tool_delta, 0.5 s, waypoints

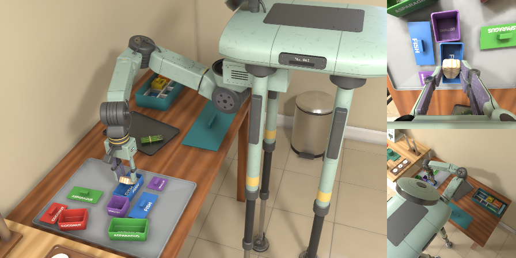R -264 880 946, 0 100 0, -92 0 38, 39. Base. Camera 961, -3 60 80, 100 5 0

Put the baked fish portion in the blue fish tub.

R514500519500500500498 B500500500
